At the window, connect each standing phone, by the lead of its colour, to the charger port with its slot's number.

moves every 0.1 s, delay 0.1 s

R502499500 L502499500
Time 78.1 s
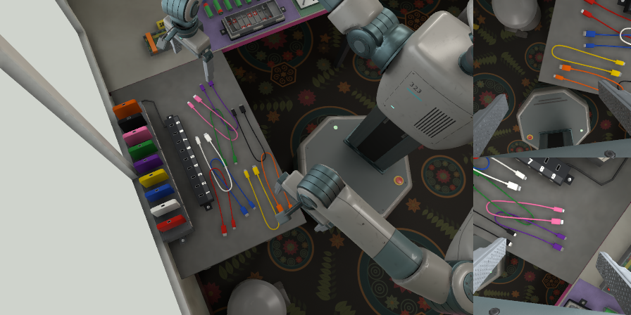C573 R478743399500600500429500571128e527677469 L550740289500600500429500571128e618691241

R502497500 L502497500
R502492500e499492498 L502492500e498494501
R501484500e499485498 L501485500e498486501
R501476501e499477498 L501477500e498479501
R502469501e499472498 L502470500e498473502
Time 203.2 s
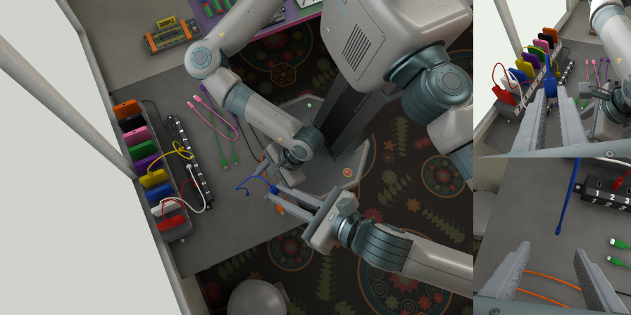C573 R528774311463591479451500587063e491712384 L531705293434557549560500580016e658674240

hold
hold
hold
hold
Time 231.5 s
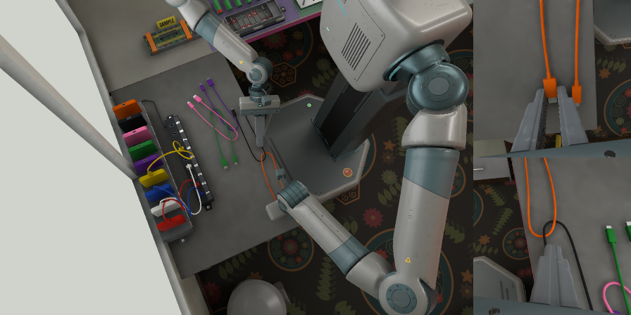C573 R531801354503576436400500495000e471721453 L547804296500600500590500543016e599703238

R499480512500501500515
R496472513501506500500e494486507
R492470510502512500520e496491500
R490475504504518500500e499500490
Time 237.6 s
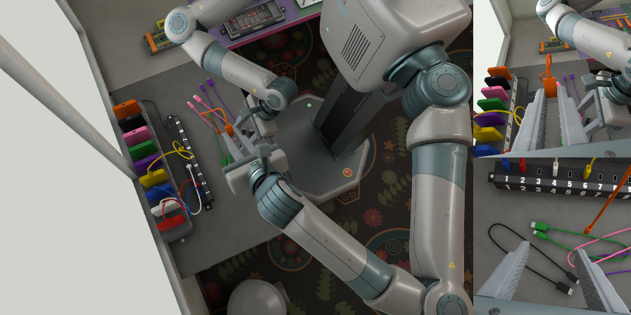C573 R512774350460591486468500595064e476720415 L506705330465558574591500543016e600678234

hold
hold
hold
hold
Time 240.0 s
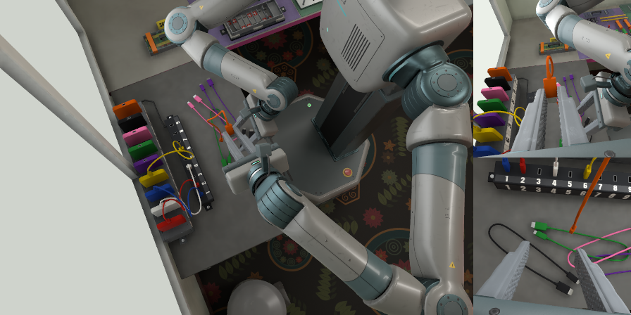C573 R512774350460591486468500595064e476720415 L506706330465557574591500542016e600679234

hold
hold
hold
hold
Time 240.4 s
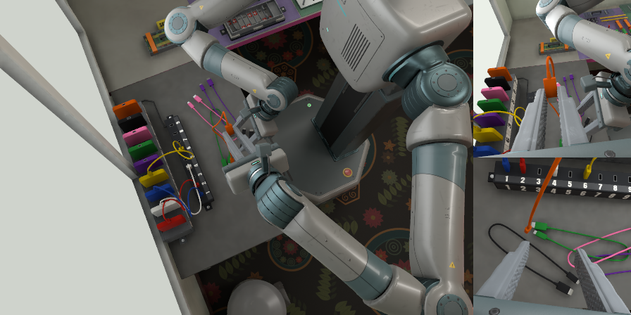C573 R512774350460591486468500595064e476720415 L506706330465557574591500542016e600679234

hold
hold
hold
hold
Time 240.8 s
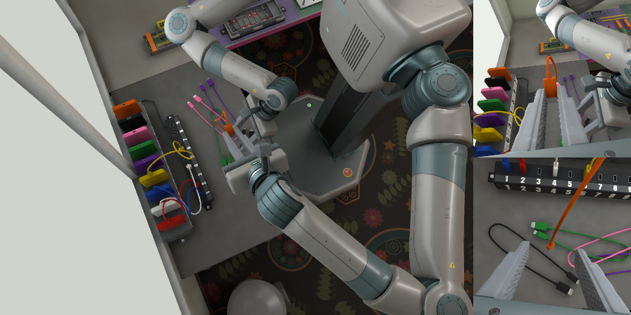C573 R512774350460591486468500595064e476720415 L506706330465557574591500542016e600679234

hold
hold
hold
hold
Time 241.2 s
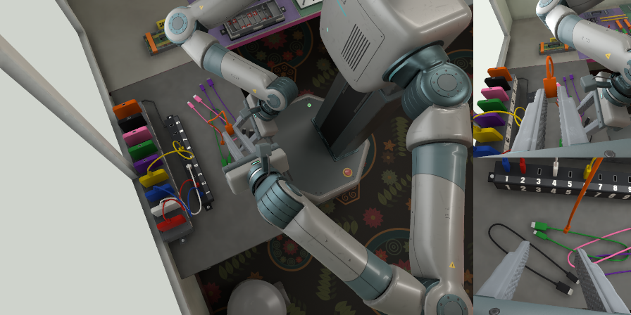C573 R512774350460591486468500595064e476720415 L506706330465557574591500542016e600679234

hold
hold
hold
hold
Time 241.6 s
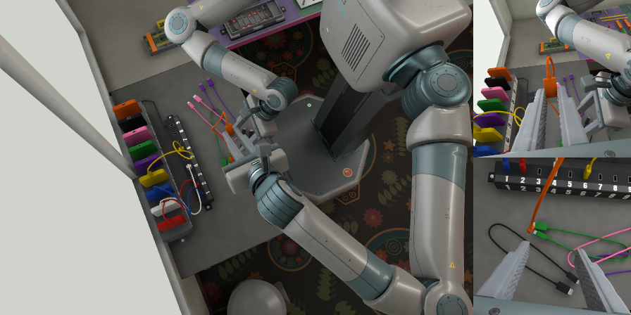C573 R512774350460591486468500595064e476720415 L506706330465557574591500542016e600679234

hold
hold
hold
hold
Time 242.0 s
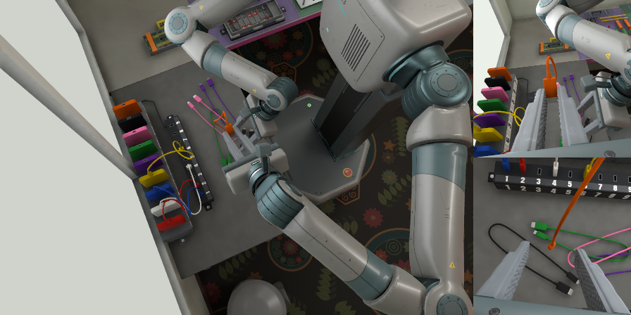C573 R512774350460591486468500595064e476720415 L506706330465557574591500542016e600679234

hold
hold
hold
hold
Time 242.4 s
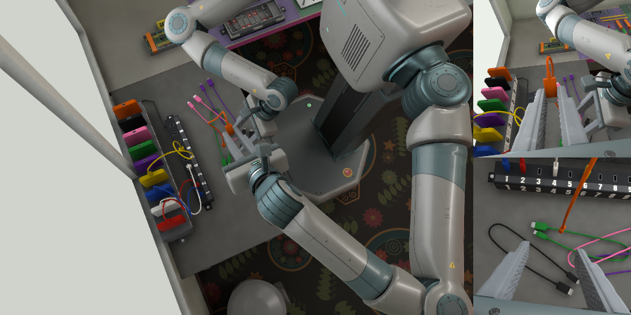C573 R512774350460591486468500595064e476720415 L506706330465557574591500542016e600679234

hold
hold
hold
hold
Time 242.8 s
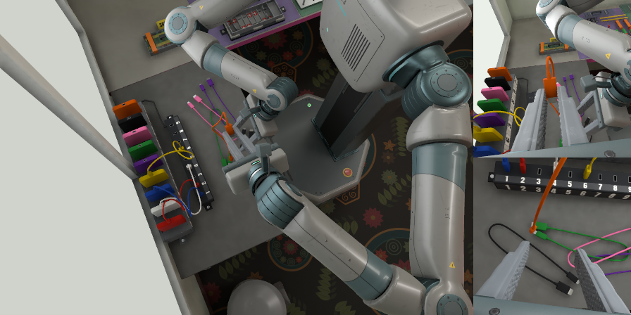C573 R512774350460591486468500595064e476720415 L506706330465557574591500542016e600679234

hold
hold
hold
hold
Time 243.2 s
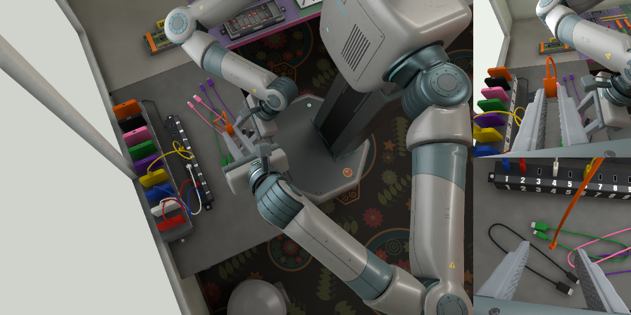C573 R512774350460591486468500595064e476720415 L506706330465557574591500542016e600679234

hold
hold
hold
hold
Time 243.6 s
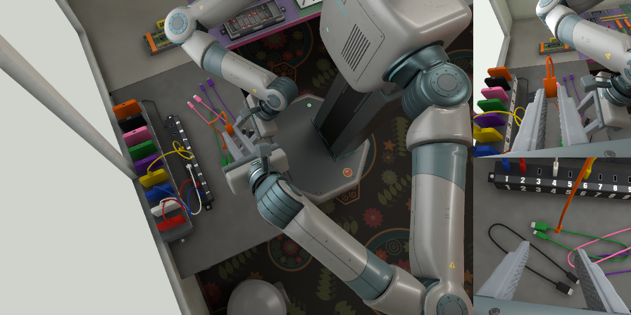C573 R512774350460591486468500595064e476720415 L506706330465557574591500542016e600679234

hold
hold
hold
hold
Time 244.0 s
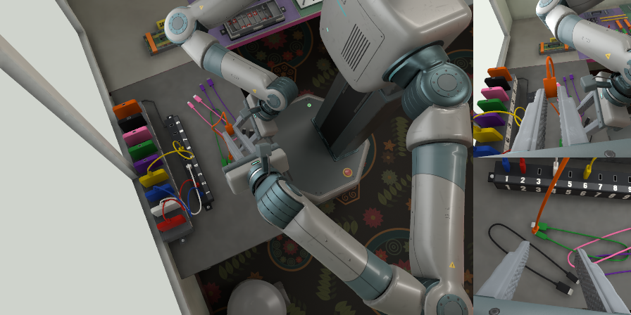C573 R512774350460591486468500595064e476720415 L506706330465557574591500542016e600679234

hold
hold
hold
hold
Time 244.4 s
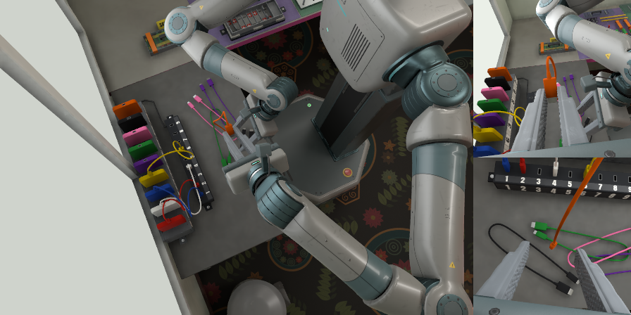C573 R512774350460591486468500595064e476720415 L506706330465557574591500542016e600679234

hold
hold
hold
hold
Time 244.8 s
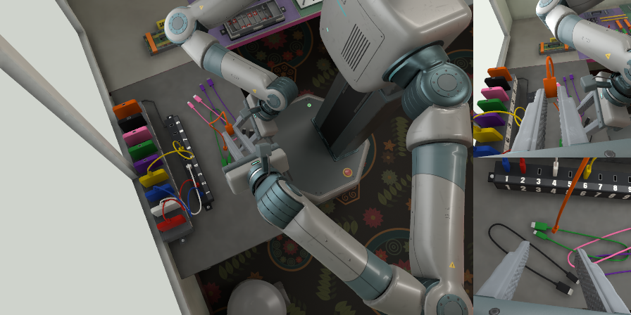C573 R512774350460591486468500595064e476720415 L506706330465557574591500542016e600679234

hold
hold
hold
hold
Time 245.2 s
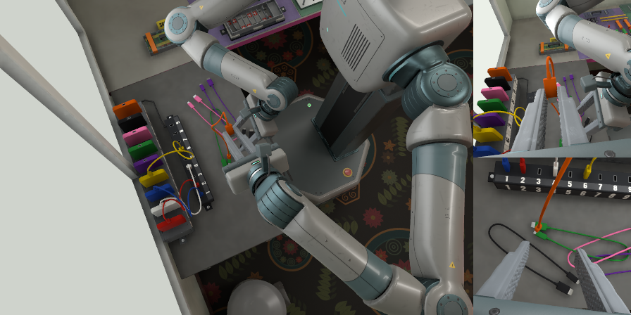C573 R512774350460591486468500595064e476720415 L506706330465557574591500542016e600679234

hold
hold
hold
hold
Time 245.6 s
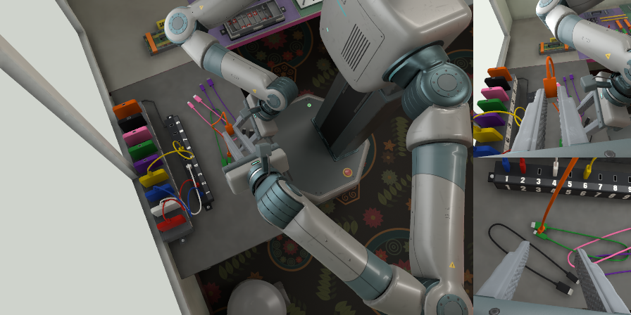C573 R512774350460591486468500595064e476720415 L506706330465557574591500542016e600679234

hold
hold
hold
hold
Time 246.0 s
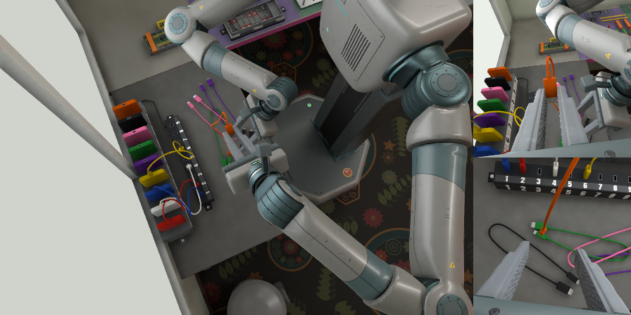C573 R512774350460591486468500595064e476720415 L506706330465557574591500542016e600679234

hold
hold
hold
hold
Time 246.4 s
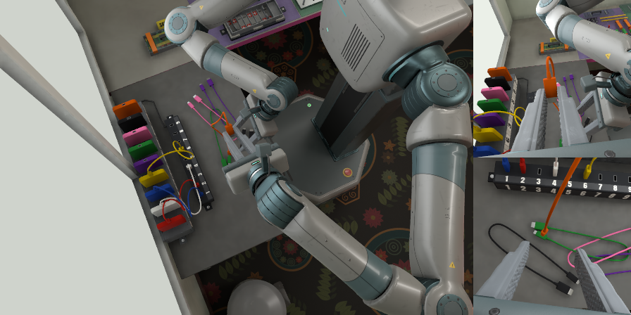C573 R512774350460591486468500595064e476720415 L506706330465557574591500542016e600679234

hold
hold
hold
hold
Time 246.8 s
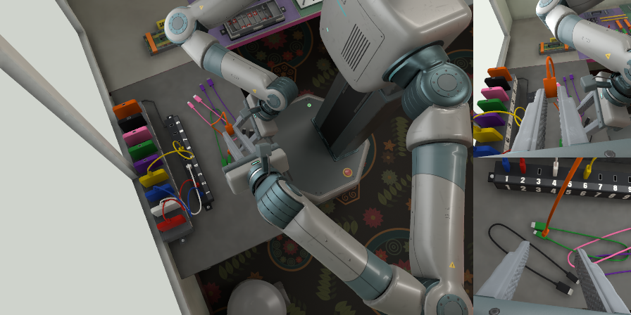C573 R512774350460591486468500595064e476720415 L506706330465557574591500542016e600679234

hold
R492500501500498500500e492486505 L497499503500494500500
R483500501500496500500e484471510 L495499504500488500500
R472499501500494500500e477455515 L492499506500483500500
R467499501500493500500e477456520 L492499506500480500500
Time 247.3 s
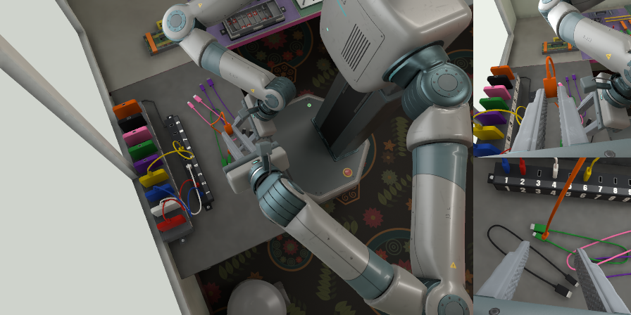C573 R509774350460591486465500594064e472713418 L505706330460558571587500549016e601677233

R469498501500494500500e482468521 L491499506500479500500
R476499501499495499500e488481520 L492500506501479501500
R486499500 L492506506501479501500
R493499501 L493513506501480501500
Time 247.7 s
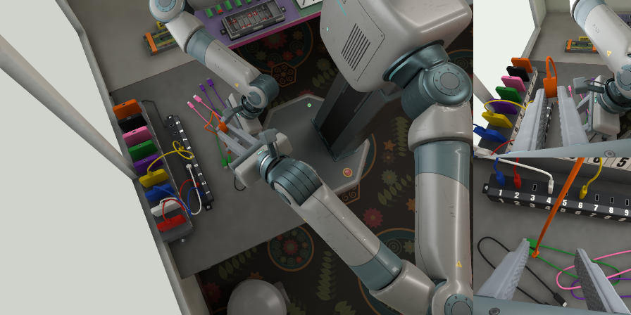C573 R500774350461591483460500591064e468705423 L502706331446558561575500566016e601674233

L494521504501485501500
R500499501 L496528503501491501500
L498531502500495500500
L500528502
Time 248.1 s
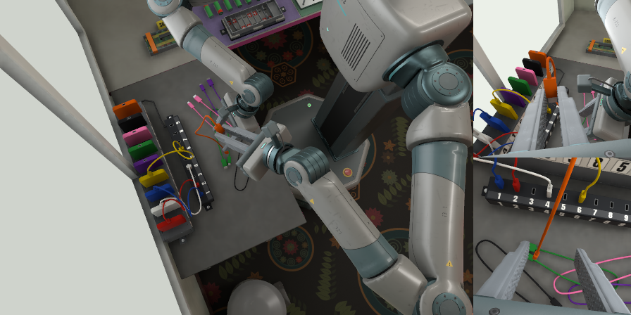C573 R498774350462591482458501591064e467704425 L500714333434556550561500579016e598680234

L501518502
hold
L501502502
L501499502
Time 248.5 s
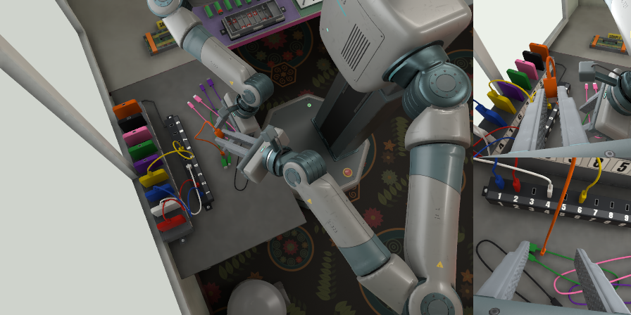C573 R498774350462591482458501591064e467704425 L500720333434557549560500580016e598683234

L500490501
L500480501
L500472501
Re500500501 L501468502e498479499
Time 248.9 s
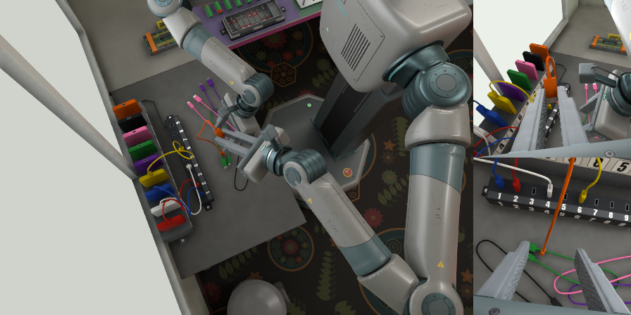C573 R498774350462591482458501591064e467704425 L500716332434557549560500580016e598680234

L501469502e498479499
L501472502
L501482502
L501490502
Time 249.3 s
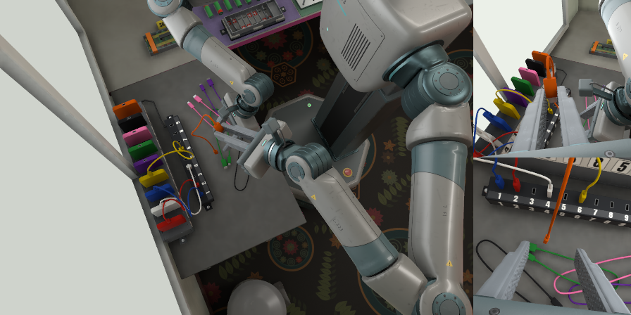C573 R498774350462591482458501591064e467704425 L500707333434557549560500580016e598674234

hold
hold
hold
hold
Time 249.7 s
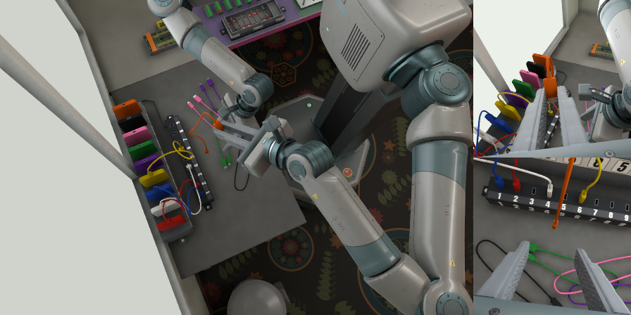C573 R498774350462591482458501591064e467704425 L500705332434557549560500580016e598674234

hold
hold
hold
hold
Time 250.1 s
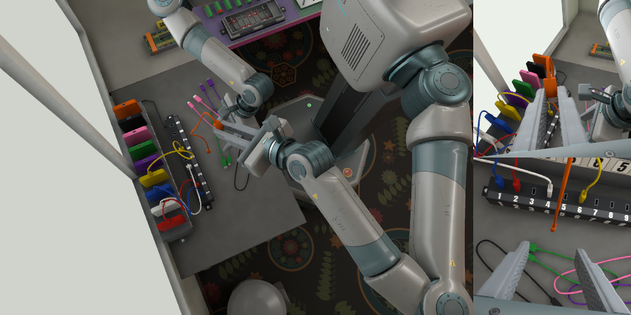C573 R498774350462591482458501591064e467704425 L500705333434557549560500580016e598674234

hold
hold
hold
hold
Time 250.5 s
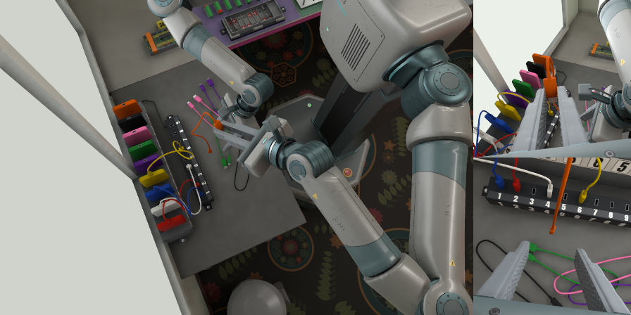C573 R498774350462591482458501591064e467704425 L500706333434557549560500580016e598674234

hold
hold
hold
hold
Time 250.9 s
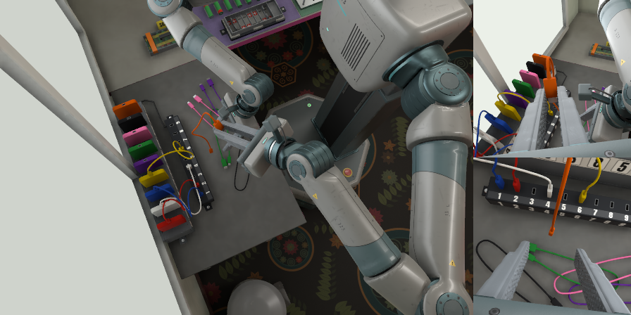C573 R498774350462591482458501591064e467704425 L500706333434557549560500580016e598674234

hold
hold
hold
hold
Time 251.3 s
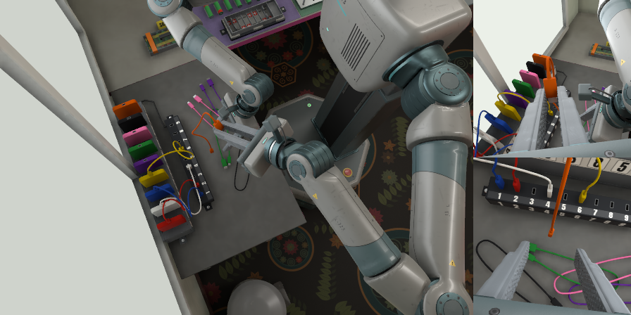C573 R498774350462591482458501591064e467704425 L500706333434557549560500580016e598674234

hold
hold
R498506498500505500491
R496514495500511501481
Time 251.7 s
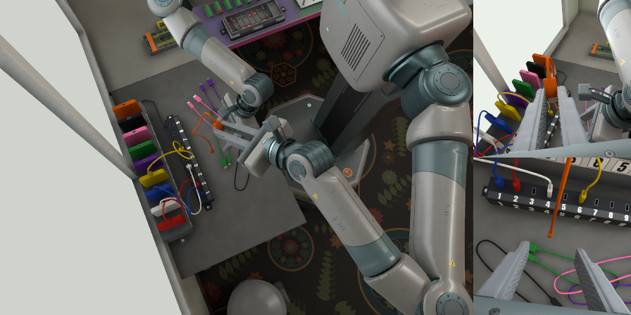C573 R498775350462591482459501591056e467704425 L500705333434557549560500580016e598674234

R494522492500516501500
R493524492500518501488
R490523492500516500500
R486519493500512500493
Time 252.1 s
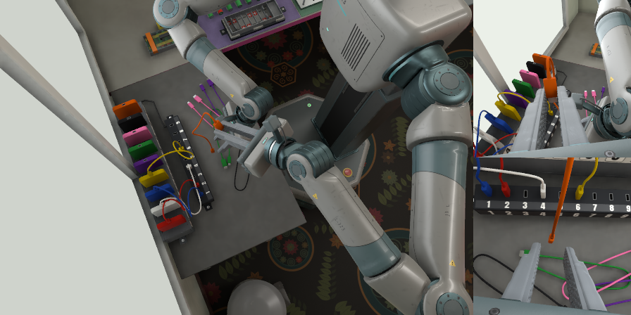C573 R495782347459591490477500597033e471711420 L500706332434557549560500580016e598674234

R483514495e502504499
R484509497
R489505499
hold
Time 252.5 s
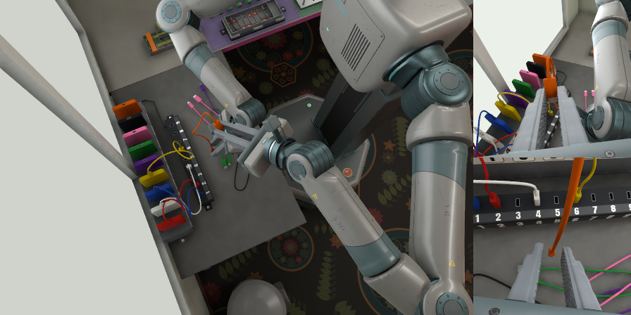C573 R490787345458591493483500599026e472712420 L500705333434557549560500580016e597674234

R498500501
R500499501500501500474
hold
L500499502
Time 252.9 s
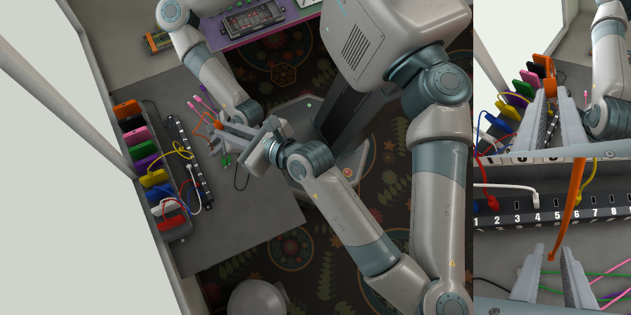C573 R489787345458591493483500599010e472712420 L500705333434557549560500580016e598674234

hold
hold
hold
R495490509500499500500 L493499500
R490480518500497500500 L485499498
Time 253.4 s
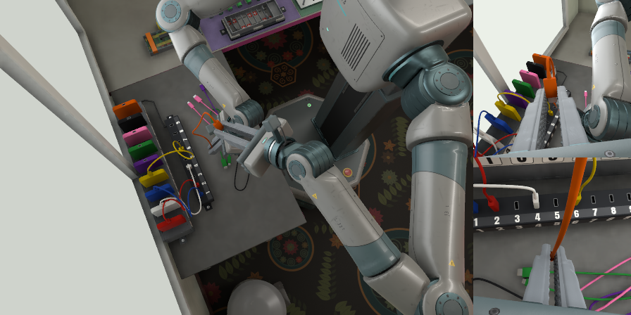C573 R489787345458591493484500599007e472712420 L500705333434557549560500580016e597674234

R482468529499496500500 L475499495
R477460537500495500500e480468543 L467499494
R474455541500495500500e480462549 L463499493
R472453541500495500500e482460553 L462499493
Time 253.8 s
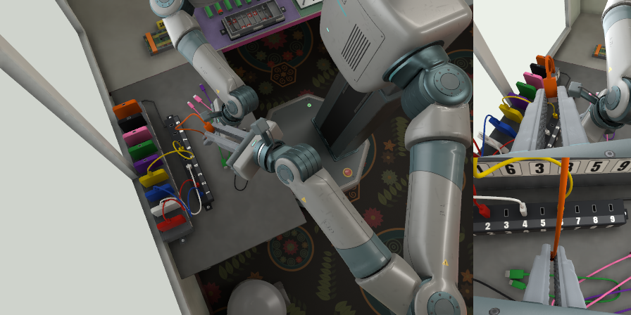C573 R485778353458590491480500598007e467706430 L493706331434557549560500580016e593674235

R470455541500495500500e486461556 L463501494500500501500
R466457540500495500500e490463559 L464502496
R461458538501494500500e494463559 L465504500
R458460536501494500500e498466559 L466506503
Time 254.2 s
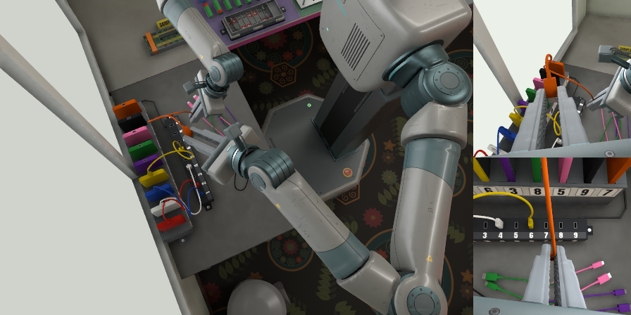C573 R473762368459590488473500596007e462690453 L478706329434556550560500580016e583674238

R455462534500494500500e502467559 L466507505
R453463531500495500500 L467507504
R449467525500495500500 L468508502
R448472517500495500500 L470508499
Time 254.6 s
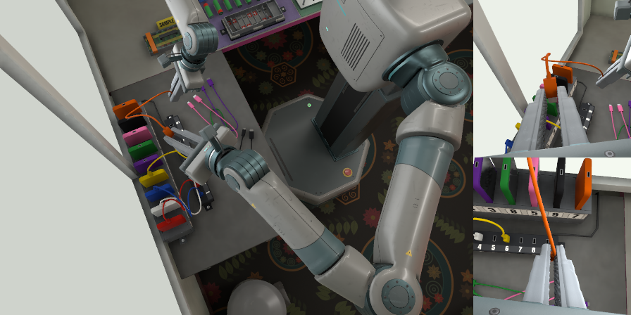C573 R458749379460591486466500594007e463680472 L467709330434557550560500580016e574676241

R454480508 L476507496
R464487502 L482505495
R473493498500498501500 L489503495
R477495496 L492502496
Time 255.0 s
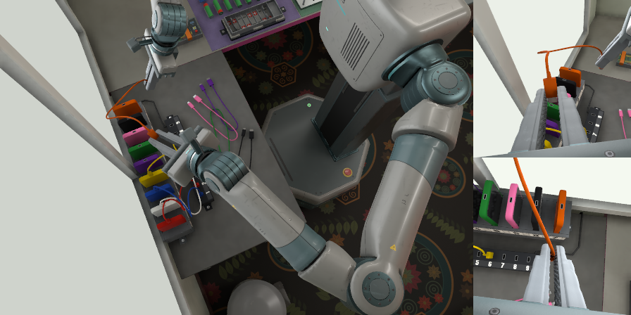C573 R444743382461591484463500593007e464677477 L459711329434557550560500580016e570677243

R472496493e498496494 L491504494
R465497490499499500500 L489506493e492501504
R463500488 L489508492
R466503488500499500500 L492508493
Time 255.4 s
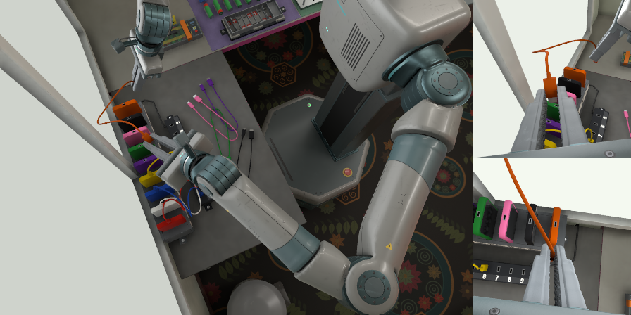C573 R433742380461591484461500592007e464675475 L455713327434556550560500580016e568678244

R471505489 L495508495
R477505490 L498507496
R486503493 L500504498
R493501497 L501502499
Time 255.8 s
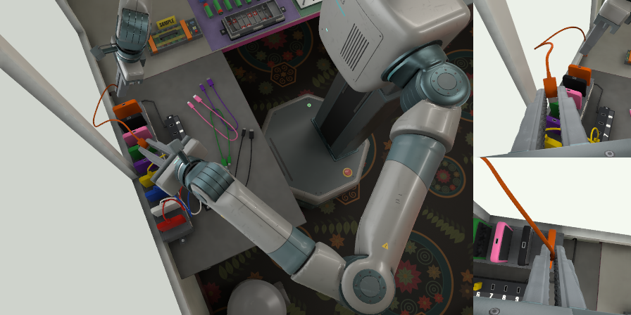C573 R423744376462591484461500592007e463677471 L453716325434556550560500580016e568679244

hold
hold
hold
hold
hold
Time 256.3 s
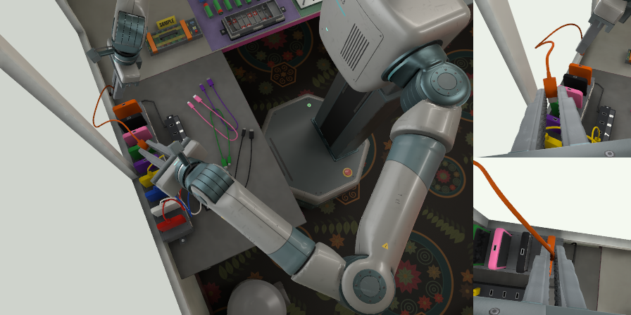C573 R421745376461591484461500592007e463677471 L453717325434556550560500580016e568679244

L502499500
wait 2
R501507500 L501499500
R500515500
R499523499499500501500
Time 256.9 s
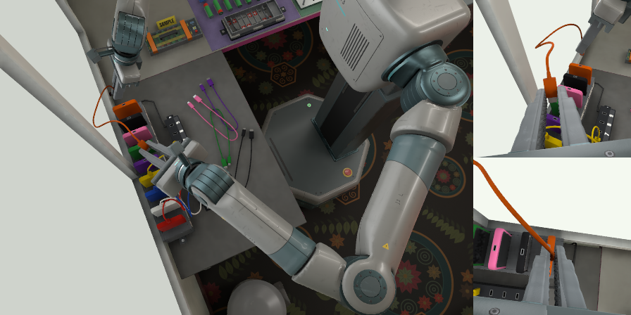C573 R421746376461591484461500592007e463678470 L453717325434556550560500580016e568679244

R498524499
R499521500
R500516500
R501511500
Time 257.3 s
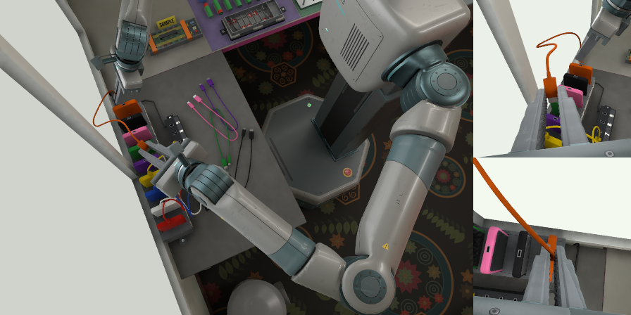C573 R420754375461590483461500592007e463683470 L453717325434556550560500580016e568679244

R501509500e500504497
R502508500e500503497
R502509501e500503498
R502511501
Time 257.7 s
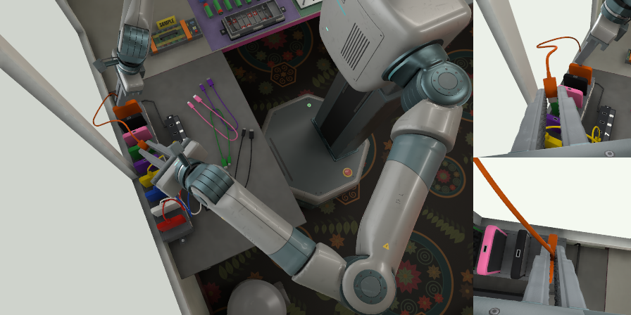C573 R420756375460590483461500592007e463683470 L453716325434556550560500580016e568679244

R501513501
R501512501
R501510501
hold
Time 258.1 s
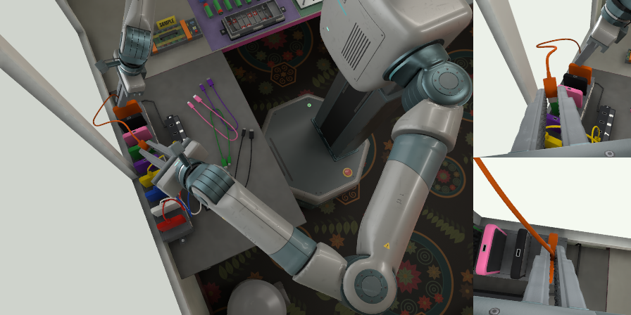C573 R421757375459590482461500592007e463684470 L453716325434556550560500580016e568679244

hold
R501504502
R501499502
R501496501
R501494501
